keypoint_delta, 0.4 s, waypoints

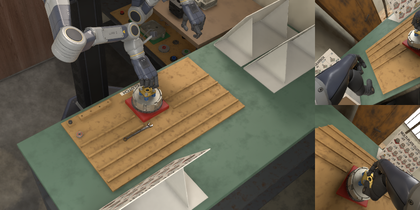R 7 1189 1109, 2 100 -3, 60 -4 -80, 6, tips 16 31 106, 18 60 108, 6 44 65, -10 42 59, -22 41 53. L 179 1101 1332, 0 100 0, -62 0 79, 24, tips 16 -20 106, 16 -74 108, 6 -44 74, -10 -40 66, -22 -39 59. Base. Camera 1303, 3 76 65, 100 -3 0

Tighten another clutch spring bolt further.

R518500477498499504500499495t501501500i500502499m500500508r500498506l501498505 L500500500497500504503500497t500500500i500500500m500500500r500500500l500500500 B500500500
